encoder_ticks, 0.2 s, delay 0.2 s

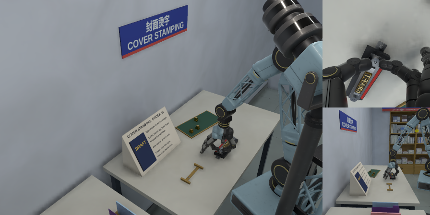R joints 3 11 10 139 -4 31 -36, 461 47 35, -1 0 -100, 69 72 0, 13, tips 0 -21 159, 30 103 172, 0 15 161, -30 98 175. Torso joints 404. Base. Camera -398 897 1067, 74 -41 -53, -49 -87 -2
2078,2169,2161,3629,2007,2400,1637,13,0,-21,159,30,103,172,0,15,161,-30,98,175,404,0,0,2048

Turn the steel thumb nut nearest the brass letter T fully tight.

2048,2169,2126,3629,2022,2399,1826,0,0,-3,148,30,95,176,0,-12,143,-30,94,176,404,0,0,2048
